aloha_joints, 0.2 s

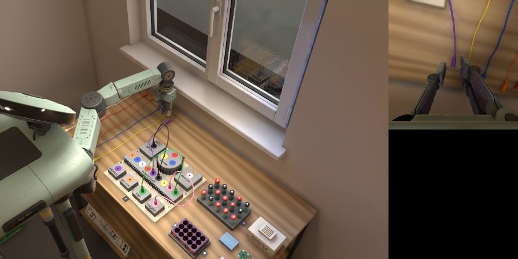R joints -51 96 85 69 86 97 152, 827 176 880, -1 0 -100, -17 99 0, 28. Torso joints 617. Base. Camera -106 -852 2170, 52 46 -71, 70 -72 4
[-0.890, 1.681, 1.479, 1.202, 1.496, 1.701, 2.650, 0.23, 0.617, 0.000, 0.000, 0.000]

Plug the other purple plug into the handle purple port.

[-0.878, 1.633, 1.516, 1.192, 1.538, 1.647, 2.777, 0.23, 0.617, 0.000, 0.000, 0.000]
